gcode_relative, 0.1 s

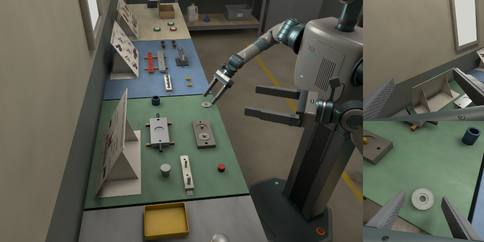R 333 -498 894, 64 3 -77, 6 -100 1, 80. L 585 185 1363, 66 -74 -7, -75 -66 -5, 128. Base. Camera 1071 744 1829, -33 -72 -61, -91 41 0

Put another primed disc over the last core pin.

T1 G91 G1 X4.8 Y0.4 Z-6.2
